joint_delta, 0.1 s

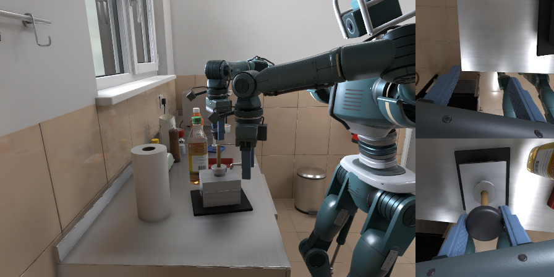R joints 100 6 -95 61 -79 92 -136, 546 -14 1102, 0 -1 -100, 18 -98 1, 46. L joints 116 40 -121 89 -70 79 -159, 507 234 1078, -1 1 -100, -36 -93 -1, 70. Torso joints 466. Base. Camera 675 862 1346, -10 -95 -28, -99 11 -3

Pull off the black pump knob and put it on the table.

R509498504496506512499490 L500500500501500500501500 B500500500
